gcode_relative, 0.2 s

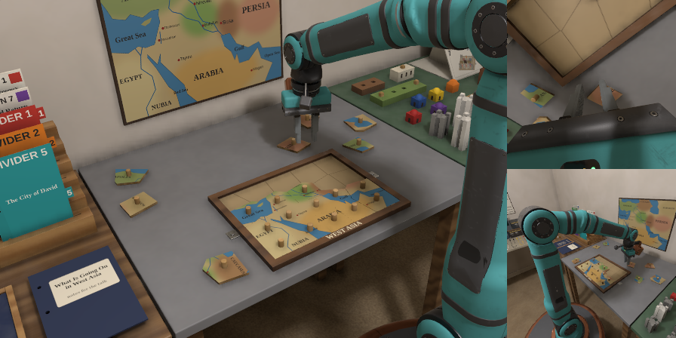R 560 204 57, -1 0 -100, -2 100 0, 28. Camera -534 419 702, 83 -6 -55, -11 -99 -6

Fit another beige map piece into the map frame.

G91 G1 X55.8 Y-12.6 Z0.1 A0.2 B-0.1 C-0.8 S28.4
